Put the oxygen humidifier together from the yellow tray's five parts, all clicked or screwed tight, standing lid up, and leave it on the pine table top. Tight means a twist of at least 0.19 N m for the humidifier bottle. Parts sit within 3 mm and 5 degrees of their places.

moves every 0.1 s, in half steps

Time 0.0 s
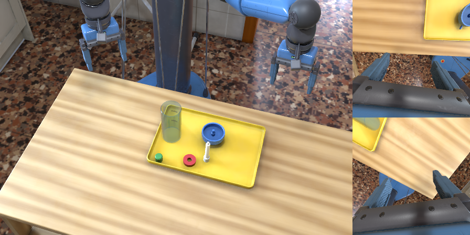C553 R448727475505599484408498460094e431696559 L580727453505599486411510544094e538696525

hold
R505502497496498497500 L500500500500520498500
R512504490491496494500 L500500500502552492500
R522506484484494488500 L500500500504576489500
R531508478477492483500 L500498502505590487500
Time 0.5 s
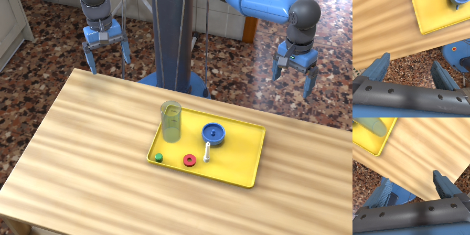C553 R451728473512596475410500457094e430696561 L580727453505599486439514578094e538696525

R536510477474490480500 L500498502505598487500
R536510475472490480500 L500500500505600487500
R536510475472490480500 L500500500505600487500
R536508475472490480500 L500500500505598487500
R538508475472488478500 L500500500505598487500
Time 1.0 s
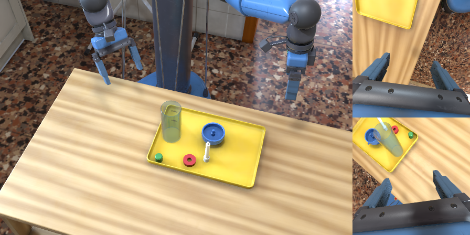C553 R462731465533582454415505447094e428698569 L580727453504599486530512595094e538696525

R538508475472488478500 L500500500503598486500
R536506475472490480500 L500498500503600486500
R536506477472490480500 L500498500505598485500
R537508479472490480500 L500500500505598485500
R537506479472490480500 L500500500505600487500
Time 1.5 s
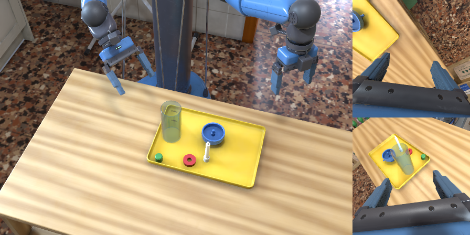C553 R472733459552560439422505438094e428698573 L580727453504599486596500529094e538696525

R537506479472488478500 L500500502505600487500
R536504477472488478500 L500500500505598485500
R536504477472490480500 L500500500505598485500
R535506479472490480500 L500500500505600487500
R533506480474490480500 L500500500505600487500
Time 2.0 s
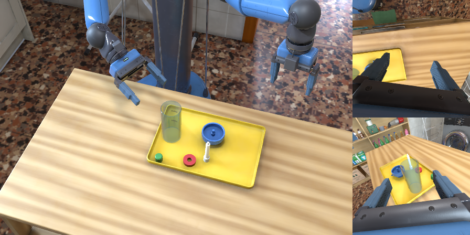C553 R481735453567534434429503430094e428698569 L580727453504599486583489446094e538696525

R530504482475492482500 L500498500503600486500
R528502481482494488500 L500498500503598486500
R525502479491496494500 L500500502505598485500
R517502485496498497500 L500500500505592487500
R508502493 L500500500504582489500
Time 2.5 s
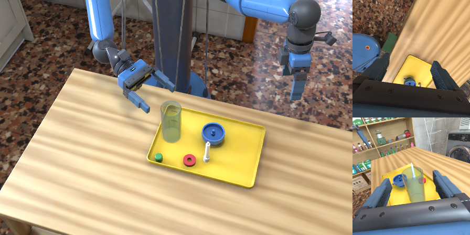C553 R488736448573518434433500426094e431696560 L580727453504599486496486401094e538696525

R502500500 L500500502502556492500
L500500502501524496500
hold
L500498500
hold
R500506500 L500504500
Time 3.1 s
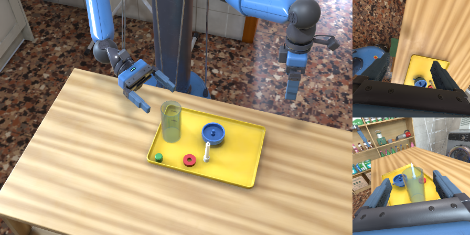C553 R488736448573518434433500426094e431696560 L580727453505599486478487403094e538696525

R500518500e500518500 L500518500e500518500
R500534500e500536500 L500536500e500536500
R500546500e500542498 L500546500e500544502
R500548500e501540496 L500548500e500542502
R500544500e500540498 L500544500e500540502
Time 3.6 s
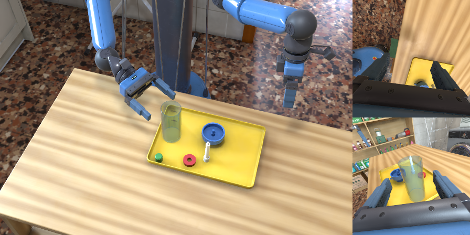C553 R488746448573518434433500426094e431704559 L580737453505599486479487403094e538705526

R500534500e500540502 L500532500e500540498
R500518500e499536506 L500518500e503532496
hold
hold
hold
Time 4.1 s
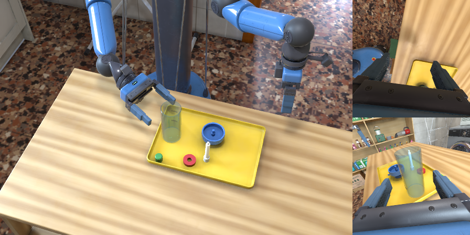C553 R488751448573518434433500426094e431711560 L580742453505599486479487403094e538711525

hold
hold
R515504487
R531508470
R541510460
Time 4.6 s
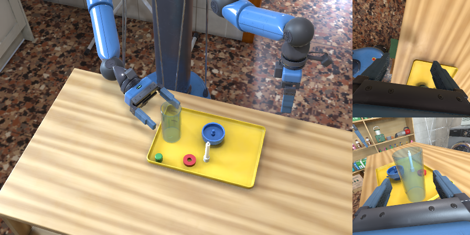C553 R492752445573517434433500426094e432709555 L580742453505599486479487403094e538711525

R544510456
R536508463
R523506476500500500460
R513504488500500500460
R505500497500500500460
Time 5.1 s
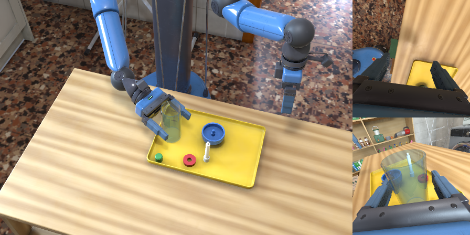C553 R500754436573517434433500426081e438704542 L580742453505599486479487403094e538711525

R500500500500500500460
R500500500500500500460
R500500500500500500460
R500500500500500500490
R500500500500500500490
R500500500500500500490
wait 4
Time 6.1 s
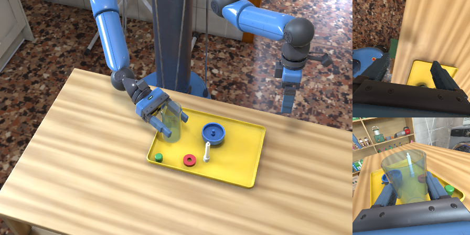C553 R500754436573517434433500426063e438704541 L580742453505599486479487403094e538711525

R500478500 L487500493497506495460
R493458496500502500500 L471498482494510489460
R461460482500510500500 L455496472492514482460
R425472468500518500500 L442496465488520477466
R408488460500522500500 L436498462489522475500
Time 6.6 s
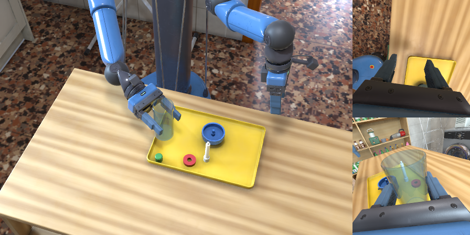C553 R492746432568518429428500431063e435706546 L570742447515597479466485407057e533712529

R403500457498522500500 L435496460489520475500
R403504455500522500500 L437496460487520475500
R409504456500522500500 L437498460487522477500
R423508466500520500500 L437496460488522477500
R442512475500516500500 L437496460489522475500
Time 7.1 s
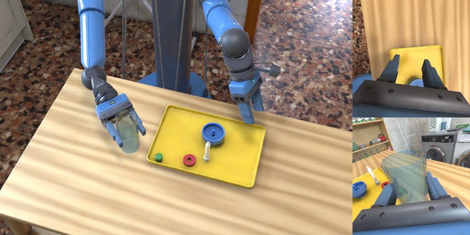C553 R467747421552517417415500447063e430705543 L552741435532588464444487418052e528713533

R463518484500510500500 L435496460487522475500
R483526492 L435496460487522477500
R495530497 L435494460488522477500
R498528498 L437494460489520475500
R500518500 L440496463488518477500
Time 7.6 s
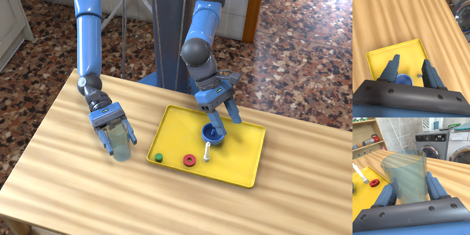C553 R461754418549517414413500451063e429702536 L534739424543573447427494432052e525713532

L447496468490518481500
L460496477493514486500
L473496484496508491500
L488498491497504495500
hold
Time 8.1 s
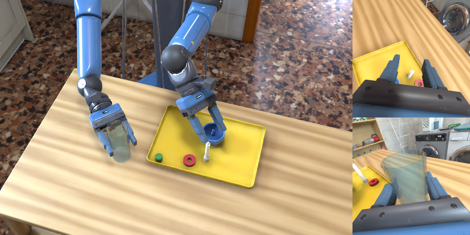C553 R461755418549517414413500451063e429701536 L524739418545564438419500441052e523712530

hold
hold
hold
R502502502500502500532
hold
hold
